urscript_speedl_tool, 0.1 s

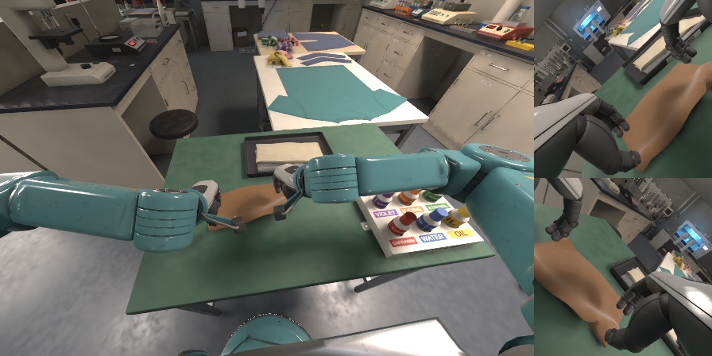R 45 397 270, -1 100 3, -36 -3 93, 35, tips 15 22 124, 21 72 125, 4 72 125. L -129 396 221, -1 100 4, 15 4 -99, 34, tips 15 -22 124, 21 -72 125, 4 -71 125. Base. Head -8 50. Camera 1263, 0 77 64, 100 0 0

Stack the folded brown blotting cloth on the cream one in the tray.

speedl(in_tool([0.004, -0.009, 0.033, 0.00, 0.00, 0.00]), a=5) # right
rq_move(121) # right
set_thumb([0.000, 0.000, 0.000]) # right
set_index([0.000, 0.000, 0.000]) # right
set_middle([0.000, 0.000, 0.000]) # right
speedl(in_tool([-0.003, 0.019, 0.032, 0.00, 0.00, -0.05]), a=5) # left
rq_move(135) # left
set_thumb([0.000, 0.000, 0.000]) # left
set_index([0.000, 0.000, 0.000]) # left
set_middle([0.000, 0.000, 0.000]) # left
set_base([0.000, 0.000, 0.00])
set_head([0.00, 0.00])
